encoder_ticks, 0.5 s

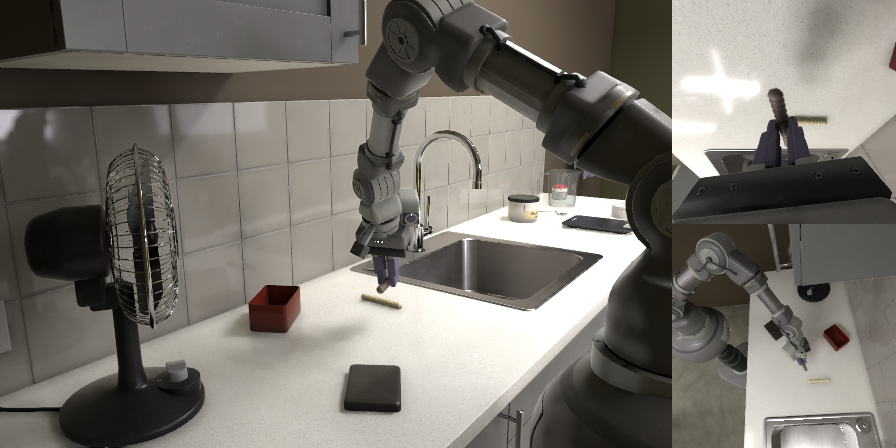R joints -3 53 -29 96 11 23 51, 557 -237 1011, 12 -36 -93, 96 29 1, 14. Torso joints 272. Camera -33 657 1365, 61 -76 -22, -78 -62 -2
2016,2649,1719,3139,2170,2309,2624,14,272

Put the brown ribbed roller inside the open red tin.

1977,2762,1750,2862,2154,2444,2625,12,272
